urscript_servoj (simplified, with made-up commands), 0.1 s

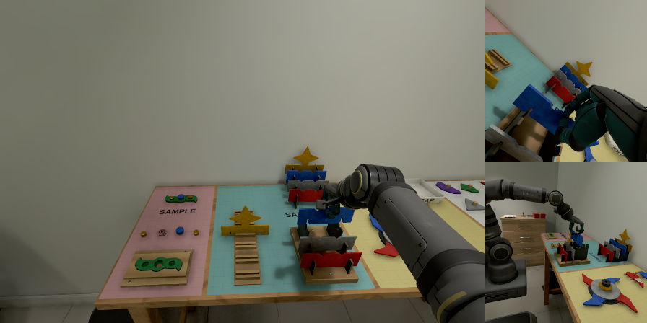R joints -12 -19 -23 113 -4 43 -5, 437 -78 139, 9 0 -100, 99 -11 9, 0, tips 14 32 90, 16 45 92, 5 37 53. Torso joints 381. Base. Camera 30 155 528, 87 -4 -50, -4 -100 0
servoj([-0.2038, -0.3399, -0.3991, 1.9718, -0.0648, 0.7486, -0.0827])
rq_move(255)
set_thumb([0.014, 0.032, 0.090])
set_index([0.016, 0.045, 0.092])
set_middle([0.005, 0.037, 0.053])
set_torso([0.381])
set_base([0.000, 0.000, 0.0000])

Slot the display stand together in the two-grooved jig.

servoj([-0.1917, -0.3484, -0.3915, 2.0285, -0.0722, 0.6919, -0.0593])
set_thumb([0.017, 0.048, 0.080])
set_index([0.019, 0.030, 0.082])
